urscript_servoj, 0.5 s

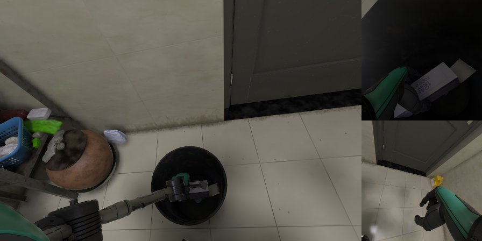R joints 64 115 -24 144 92 -66 54, 434 -300 761, -18 1 -98, 97 -14 -18, 14, tips 15 26 124, 15 67 125, 6 44 74, -10 40 66, -22 39 60. L joints 34 25 -53 54 -3 -33 84, 410 246 144, -24 -13 -96, -86 -43 27, 54, tips 16 -11 125, 21 -80 125, 3 -80 125, -12 -80 122, -28 -79 109. Torso joints 25. Base. Head 25 30. Camera 281 39 1004, 45 37 -81, 38 -90 -20
servoj([1.1218, 2.0106, -0.4138, 2.5198, 1.5993, -1.1506, 0.9392]) # right
rq_move(218) # right
set_thumb([0.015, 0.026, 0.124]) # right
set_index([0.015, 0.067, 0.125]) # right
set_middle([0.006, 0.044, 0.074]) # right
set_ring([-0.010, 0.040, 0.066]) # right
set_little([-0.022, 0.039, 0.060]) # right
servoj([0.5876, 0.4410, -0.9262, 0.9359, -0.0482, -0.5744, 1.4699]) # left
rq_move(113) # left
set_thumb([0.016, -0.011, 0.125]) # left
set_index([0.021, -0.080, 0.125]) # left
set_middle([0.003, -0.080, 0.125]) # left
set_ring([-0.012, -0.080, 0.122]) # left
set_little([-0.028, -0.079, 0.109]) # left
set_torso([0.025])
set_base([0.000, 0.000, 0.0000])
set_head([0.4414, 0.5236])

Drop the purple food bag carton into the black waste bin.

set_thumb([0.015, 0.026, 0.125]) # right
set_ring([-0.010, 0.041, 0.066]) # right
set_little([-0.021, 0.039, 0.060]) # right
servoj([0.5327, 0.5473, -0.9051, 1.1698, -0.0066, -0.6934, 1.4501]) # left
rq_move(59) # left
set_thumb([0.016, -0.002, 0.124]) # left
set_index([0.021, -0.091, 0.125]) # left
set_middle([0.003, -0.091, 0.125]) # left
set_ring([-0.013, -0.092, 0.122]) # left
set_little([-0.028, -0.094, 0.108]) # left
set_base([0.000, 0.000, -0.0001])
